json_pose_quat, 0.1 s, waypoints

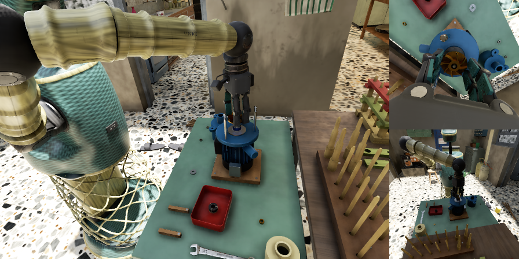R 715 80 228, 0 0 -100, -65 76 0, 55. Camera 891 -493 597, -42 71 -57, 89 43 -13
{"arm": {"position": [0.715, 0.080, 0.228], "rotation": [0.002, 0.346, -0.938, 0.000], "gripper": 0.055}}

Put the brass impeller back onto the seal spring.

{"arm": {"position": [0.715, 0.080, 0.225], "rotation": [0.004, 0.346, -0.938, -0.002], "gripper": 0.048}}
